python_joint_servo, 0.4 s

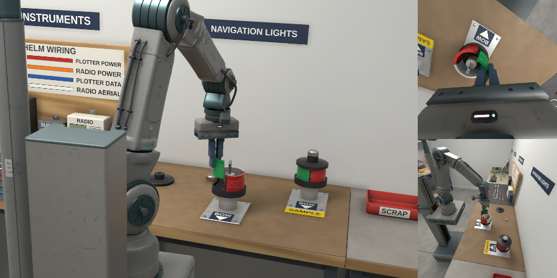R joints 33 10 19 116 -4 54 -41, 450 -116 142, 0 0 -100, -48 88 0, 6. Torso joints 503. Camera -878 -347 601, 94 18 -28, 20 -98 4
arm.servo_j([0.582, 0.179, 0.326, 2.030, -0.076, 0.942, -0.714])
arm.gripper.move(0.006)
torso.move(0.503)

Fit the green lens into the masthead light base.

arm.servo_j([0.573, 0.239, 0.313, 2.065, -0.104, 0.849, -0.695])
